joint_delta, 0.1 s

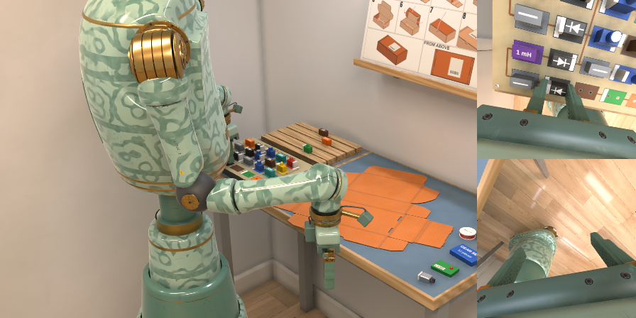R joints 6 -2 14 100 130 130 119, 361 -308 58, 0 0 -100, 0 -100 0, 110. L joints -51 38 2 123 41 -74 81, 114 370 19, 8 5 -100, 61 -80 1, 31. Torso joints 478. Base. Camera 248 -1554 927, -5 90 -43, 100 2 -7

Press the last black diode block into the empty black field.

R499500501500501498500500 L494502505507502497502510 B500500500
